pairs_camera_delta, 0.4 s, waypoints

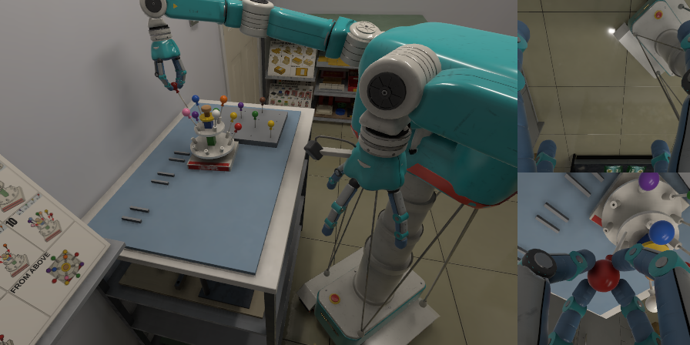R -260 -268 876, 12 86 50, 95 5 -31, 22, tips 0 -18 123, 18 0 123, 0 18 123, -18 0 123. L 168 60 462, 4 76 64, -51 -54 67, 126, tips 0 73 123, 73 0 123, 0 -73 123, -73 0 123. Base. Camera 1473, -4 -76 -64

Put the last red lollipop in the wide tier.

R: position x=-13 y=+68 z=+48 rotation rx=+2.5 ry=+10.5 rz=+4.0 grip=-15 thumb thumb_x=+0 thumb_y=+2 thumb_z=-1 index index_x=-3 index_y=+0 index_z=+0 middle middle_x=+0 middle_y=-2 middle_z=-1 ring ring_x=+3 ring_y=+0 ring_z=-1 | L: position x=+0 y=-1 z=+0 thumb thumb_x=+0 thumb_y=+0 thumb_z=+0 | base forward=+0 left=+0 turn_left=+0.0
